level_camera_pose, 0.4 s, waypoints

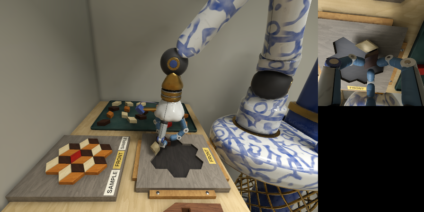R 42 298 390, 0 100 -2, 39 2 92, 26, tips 0 -24 133, 19 12 133, -15 8 130. Base. Camera 338, 2 41 91, 100 -5 0
R510575347500600498539502592026t500500500i500500500m500500500 B500500500

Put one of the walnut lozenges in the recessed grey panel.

R510578348499600498539503592011t500503498i496495497
